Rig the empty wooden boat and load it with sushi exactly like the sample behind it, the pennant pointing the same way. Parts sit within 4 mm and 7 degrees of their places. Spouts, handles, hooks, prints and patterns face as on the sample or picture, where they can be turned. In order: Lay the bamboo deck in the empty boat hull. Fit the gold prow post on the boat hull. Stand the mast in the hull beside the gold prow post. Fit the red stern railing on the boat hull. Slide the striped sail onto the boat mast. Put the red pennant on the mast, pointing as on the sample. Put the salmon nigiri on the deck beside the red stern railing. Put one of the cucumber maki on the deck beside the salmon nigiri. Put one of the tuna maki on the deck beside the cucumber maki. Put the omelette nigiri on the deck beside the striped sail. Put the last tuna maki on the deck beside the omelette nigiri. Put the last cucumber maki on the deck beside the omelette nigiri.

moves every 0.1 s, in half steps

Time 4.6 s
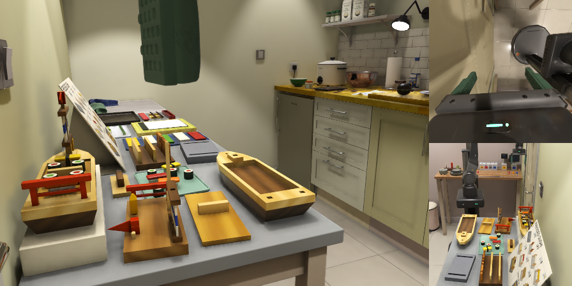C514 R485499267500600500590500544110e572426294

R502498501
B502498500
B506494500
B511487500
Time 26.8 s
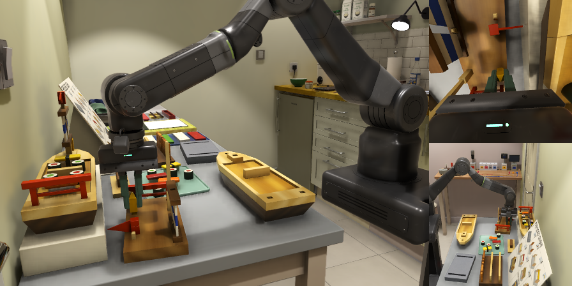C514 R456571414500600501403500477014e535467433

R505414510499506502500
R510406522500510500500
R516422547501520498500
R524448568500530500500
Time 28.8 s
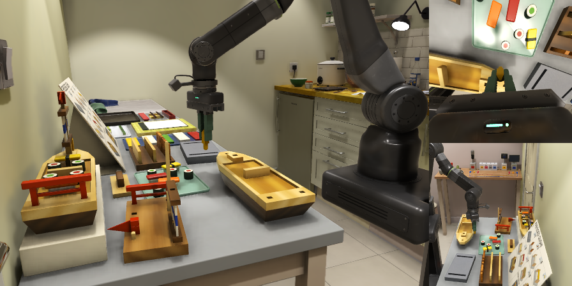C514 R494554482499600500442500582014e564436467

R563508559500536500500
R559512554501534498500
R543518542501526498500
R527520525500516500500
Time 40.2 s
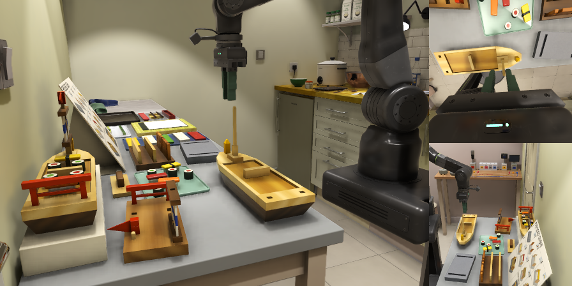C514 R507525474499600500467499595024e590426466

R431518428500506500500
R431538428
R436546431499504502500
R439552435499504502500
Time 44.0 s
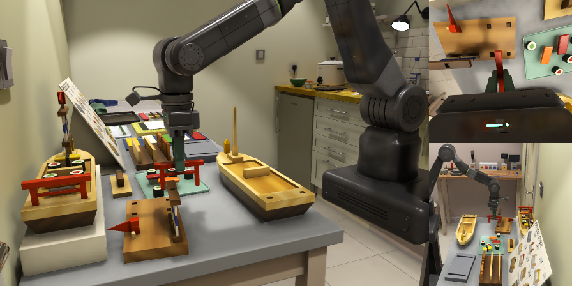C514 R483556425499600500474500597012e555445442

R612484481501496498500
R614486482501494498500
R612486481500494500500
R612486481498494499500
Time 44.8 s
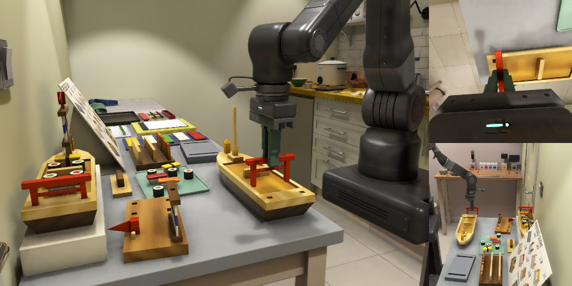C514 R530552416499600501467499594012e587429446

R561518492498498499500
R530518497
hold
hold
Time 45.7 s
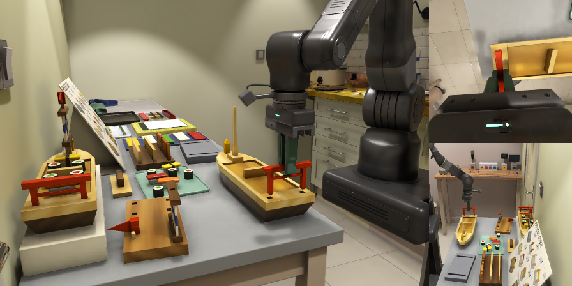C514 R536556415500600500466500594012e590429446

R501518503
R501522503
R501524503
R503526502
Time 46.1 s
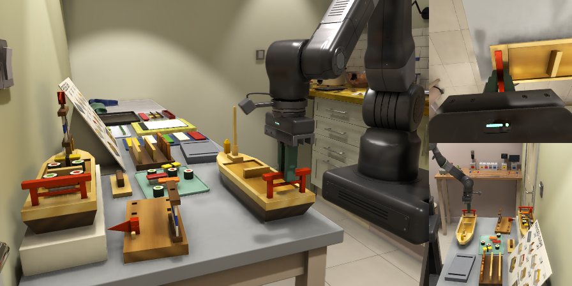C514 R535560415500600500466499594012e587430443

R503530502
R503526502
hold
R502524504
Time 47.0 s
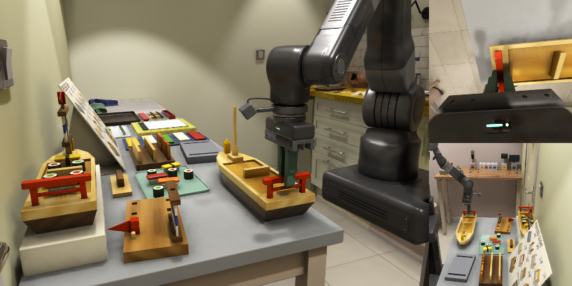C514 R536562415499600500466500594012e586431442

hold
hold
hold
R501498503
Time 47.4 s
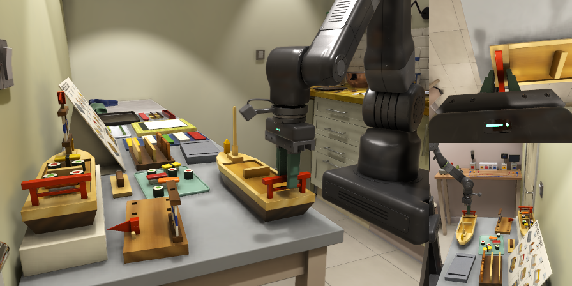C514 R536563415500600500466500594026e586431442

R501492503
R501470503
R499450502500498500500
R483450497500486500500
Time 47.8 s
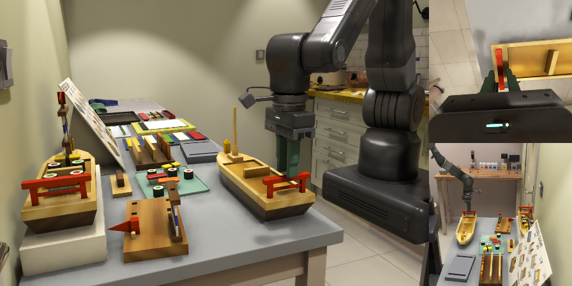C514 R535555415500600500464500593026e590429445

R464462490500474500506
R453480486500466500500
R451492485500462500500
R451496485500462500500
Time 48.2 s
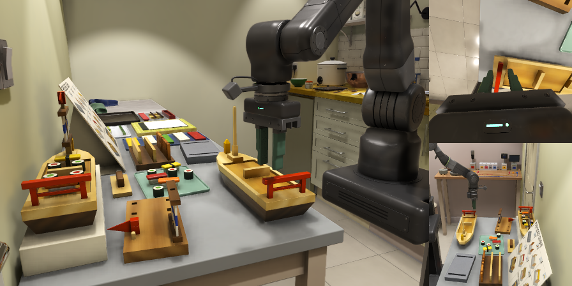C514 R525552411500600500441500581032e586430444

R451496485500462500500
R451496485499462502500
R451498485499464502500
R450498486500464500500
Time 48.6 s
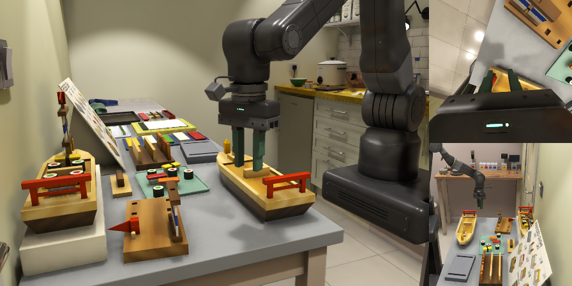C514 R514551408500600500421500562032e579433440

R451498485500462500500
R451498485500462500500
R453496486500462500500
R450496486499462502500
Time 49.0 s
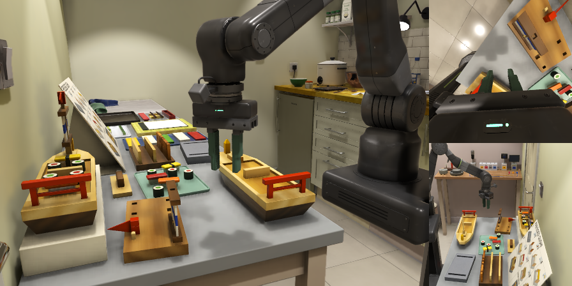C514 R503551404500600500407500537032e572437437

R451498485499464502500
R451498485500464500500
R451498485500462500500
R450498486499462502500
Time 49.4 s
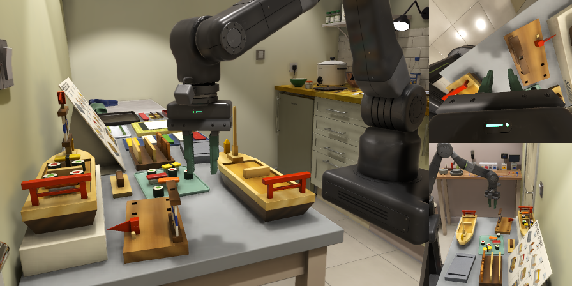C514 R492550400500600500400500509032e565442433

R453498486499464502500
R453500486500464500500
R454504487500464500500
R464512490500474500500
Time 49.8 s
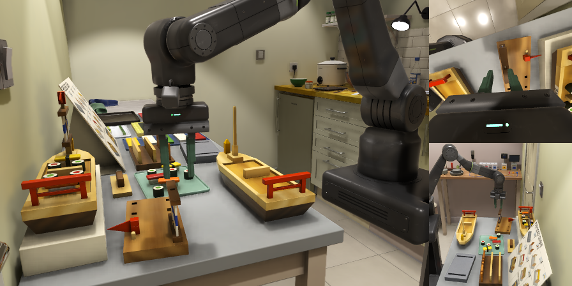C514 R482551397500600500401500483032e558448430

R480516495499484502500
R491512499499492502500
hold
hold
hold
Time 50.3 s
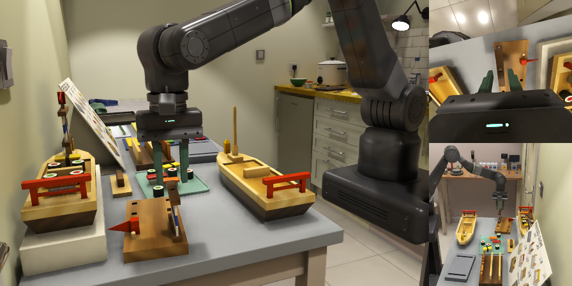C514 R480553397500600500403500478032e555450429

R501518503
R501536503
R501540503
R501530503
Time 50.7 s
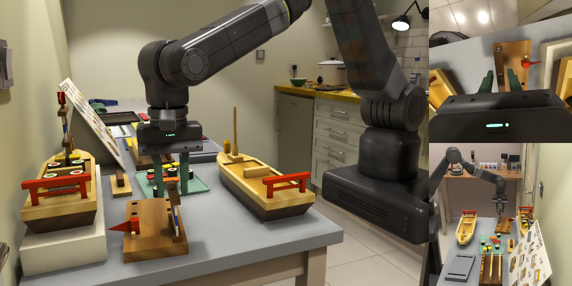C514 R480560397500600500402500478032e553452427

R502516504
hold
R502500501
R502500501500500500468
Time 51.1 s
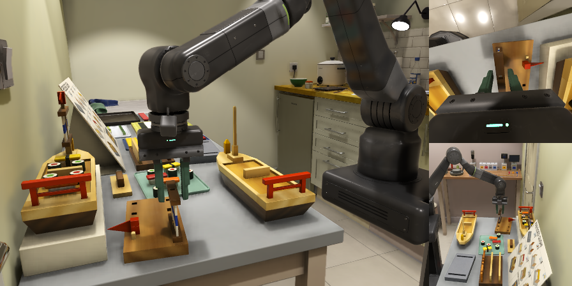C514 R480562397500600500402500478032e553453427

hold
R501498503
hold
hold
hold
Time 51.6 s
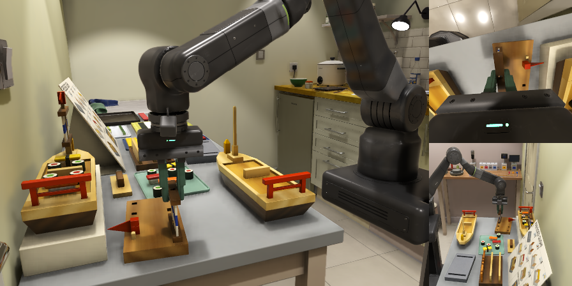C514 R480562397500600500402500478016e552453427

R502494501
R502468501
R503440507
R512426535500498500500
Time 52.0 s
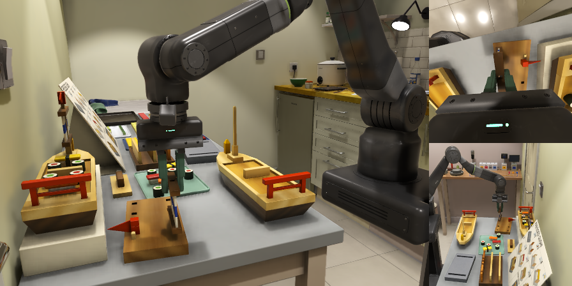C514 R480555397500600500402500478016e555450428

R522430564
R528440585500498500500
R532448591500496500500
R532452594500496500500
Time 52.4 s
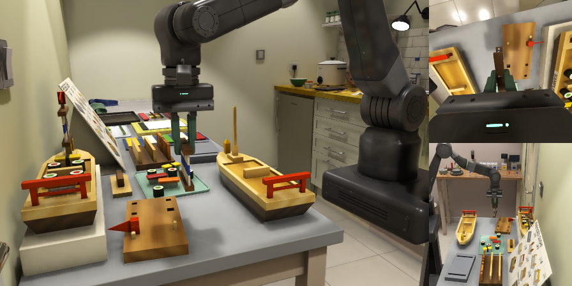C514 R485542413499600500403499476016e564440440

R532452594500496500500
R532452594501496498500
R532454594501496498500
R532454594500496500500
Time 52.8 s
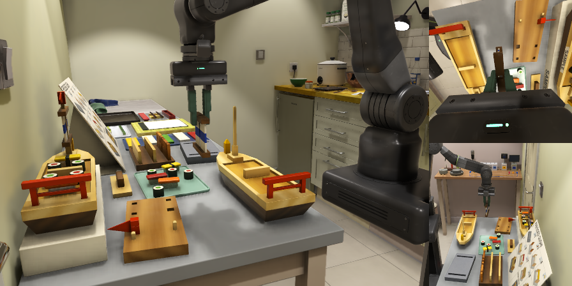C514 R492532433500600500404500473016e574433451

R532454594502496501500
R532454594503496499500
R532454594501496498500
R532452594500496500500
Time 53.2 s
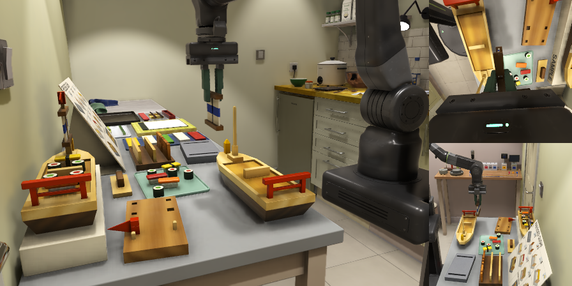C514 R499522453500600500405500470016e585428461

R532452594500496500500
R533458592501496498500
R531464588503496499500
R524482568
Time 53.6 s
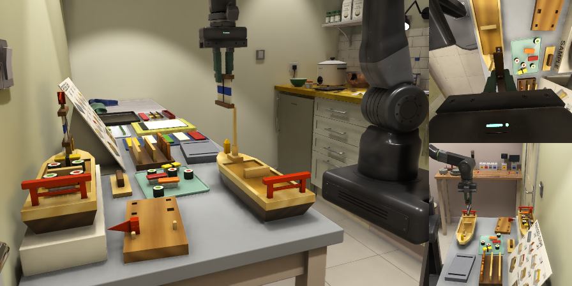C514 R506513473500600500406500467016e594426467

R518498544500498500500
R507502520
R503500507
hold
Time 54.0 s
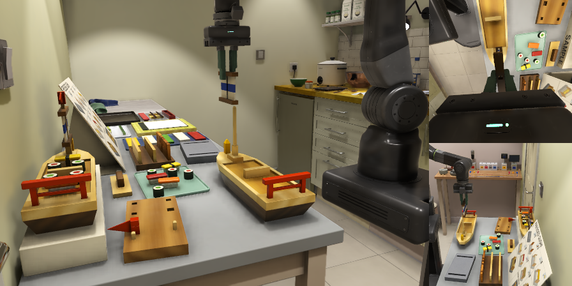C514 R508513478500600500406500466016e595425468

hold
R510502503
R517504506
R521504508
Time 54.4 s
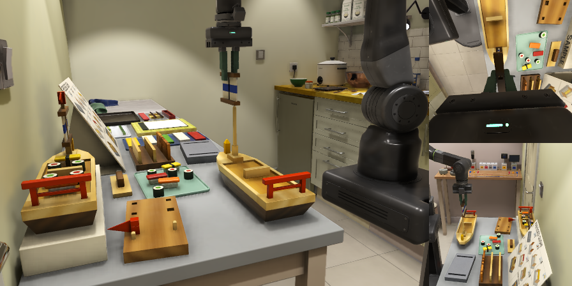C514 R510514479500600500406500466016e597425468

R519504507
R511514504
R505526503
R502542501
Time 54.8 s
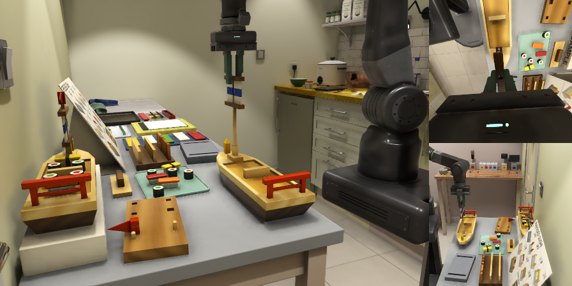C514 R512517480500600500406500466016e598425468

R502554501
R502560501
R502560501
R502552501
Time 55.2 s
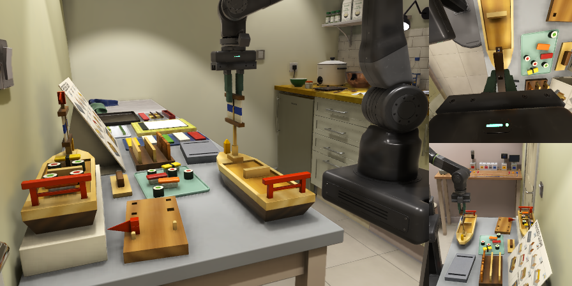C514 R512530480500600500406500466016e592426468

R502542501
R502540501
R502542501
R502538501
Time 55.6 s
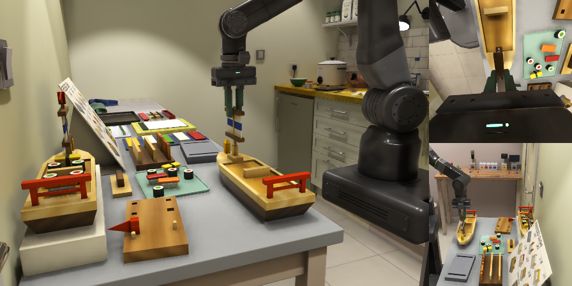C514 R512539480500600500406500466016e587427467

R502530501
R502514501
hold
R502502501
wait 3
R502500501500500500515
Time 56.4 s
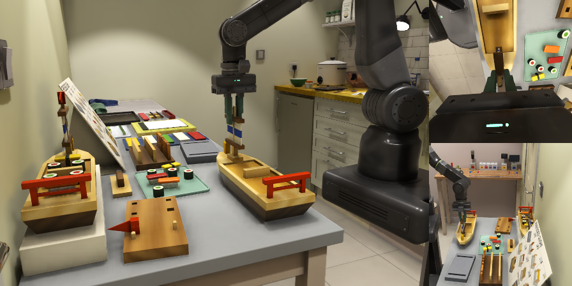C514 R512543480500600500406500466016e584428467

hold
hold
hold
R502494501
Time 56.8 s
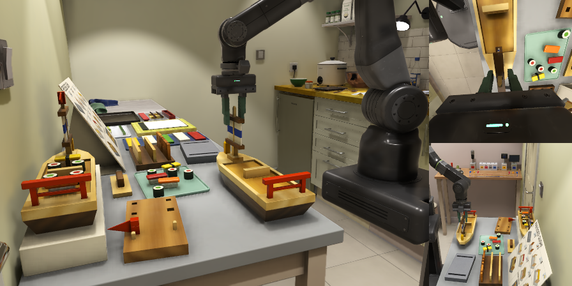C514 R512543480500600500406500466031e584428467

R502472501
R502446501
R504430500
R502428497500502500500
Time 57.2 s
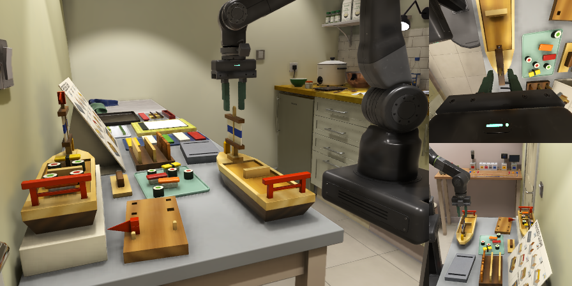C514 R512532480500600500406500466031e590426468

R487444476500514500500
R473462451500526500497
R465482437500534500500
R464494436500536500500
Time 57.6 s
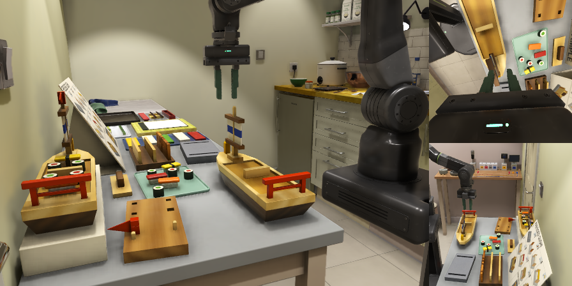C514 R506525469500600501401500486028e591426466

R464504436500536500500
R465510434499536502500
R465516434499536502500
R464520436497536501500
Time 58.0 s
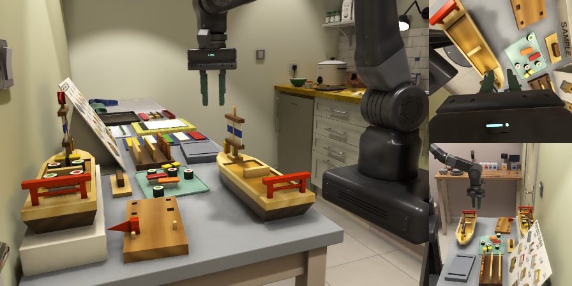C514 R498527455500600501401500513028e583429461

R465528437497536501500
R465534437500536500500
R465536434500536500500
R465538434499536502500
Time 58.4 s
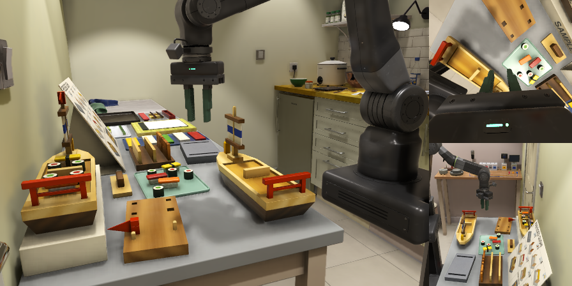C514 R489535441500600501408500539028e572433454

R465538437499536502500
R465538437499536502500
R464538436499536502500
R464538436498536499500
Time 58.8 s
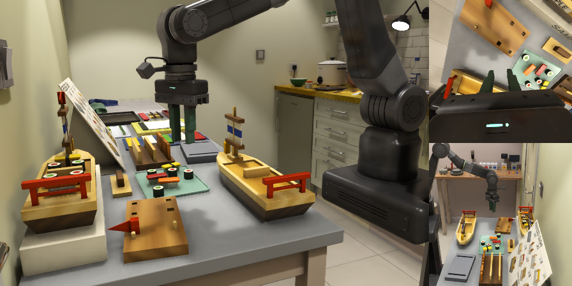C514 R481543427500600501422499562028e562439446

R464536436498536499500
R464536436499536502500
R465536434499536502500
R464538436499536502500
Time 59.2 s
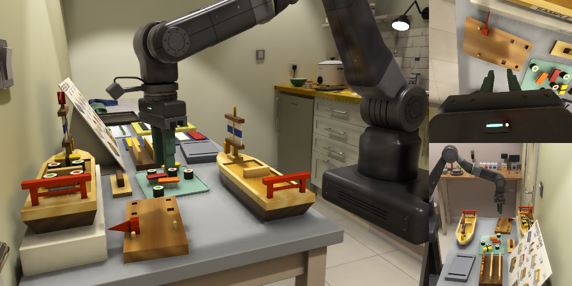C514 R473552412500600501442500581028e553448437

R464538436499536502500
R464538439499536502500
R464540439500534500500
R467544443498532499500
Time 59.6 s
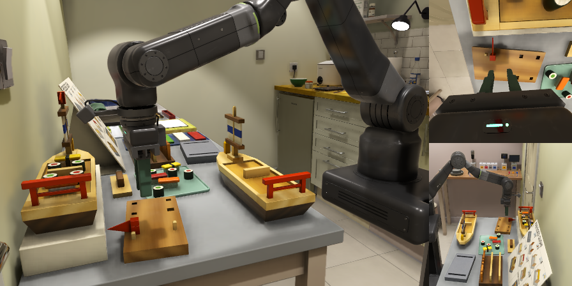C514 R465561399500600501465499594028e544459428

R476540458497524501500
R487532476499514502500
R496516491
hold
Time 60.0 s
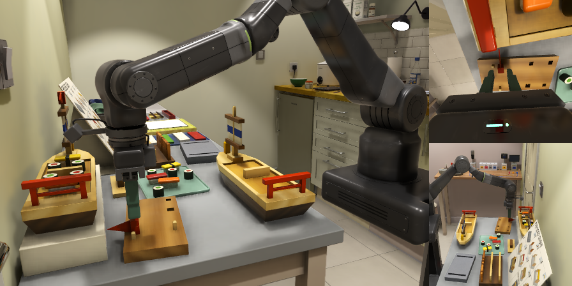C514 R462567394500600501474499596028e540467423

hold
hold
hold
R500510504
R500520504
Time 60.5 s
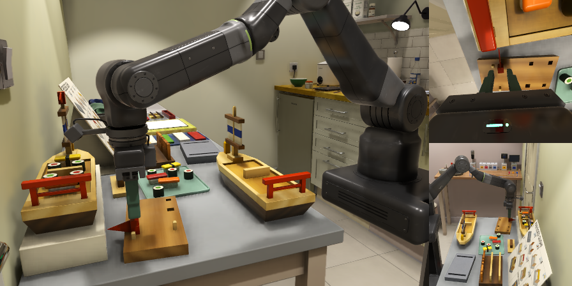C514 R462567394500600500474500596028e540467423

R500524504
R501520503
hold
R502502501
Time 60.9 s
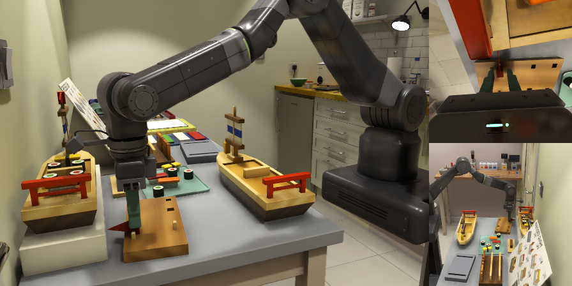C514 R462572394500600500474500596028e539469423

R502498501500500500472
hold
hold
hold
hold
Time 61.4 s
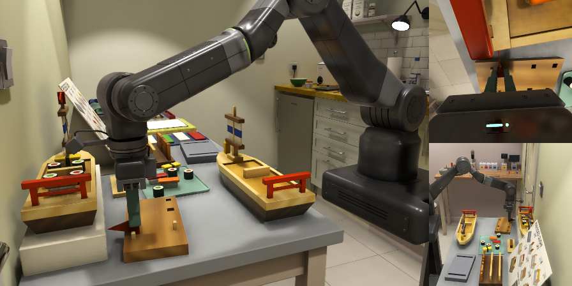C514 R462572394500600501474499596014e539469422

hold
R501494503
R501470503
R503444507500498500500
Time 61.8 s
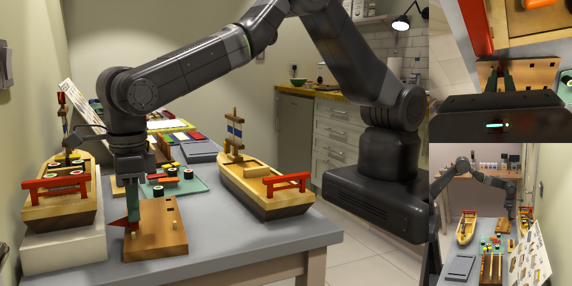C514 R462567394500600500473500596014e539468423

R517434526500486500500
R529438548500474500500
R537450562500468500500
R537462567500466500500
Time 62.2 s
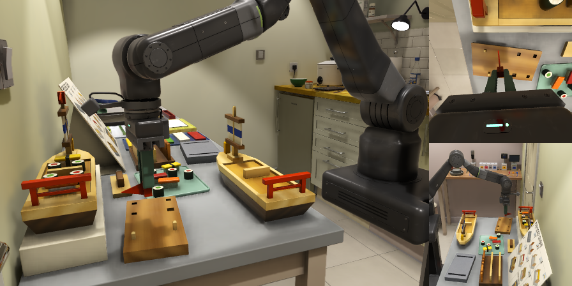C514 R468556404499600500455500589014e546457430

R537468567500464500500
R539468568501464498500
R540468566501464498500
R539468568500464500500
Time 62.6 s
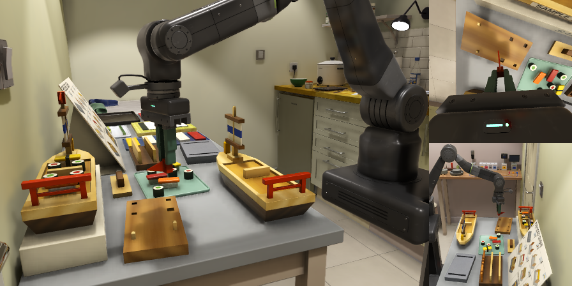C514 R476549418500600500433500574014e554447438

R539468568500464500500
R539468568501464498500
R540468566501464498500
R539468568500464500500
